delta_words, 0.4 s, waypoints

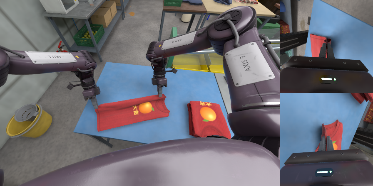R 126 559 359, 10 87 -49, 18 -50 -85, 4. L -255 559 280, 10 86 -49, -17 50 85, 3. Base. Camera 622, 0 83 56, 100 0 0

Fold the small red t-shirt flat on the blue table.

R left 5 down 20 away 24 tipaway 0 close 3 L left 4 down 21 away 24 tipaway 0 close 3 B500500500
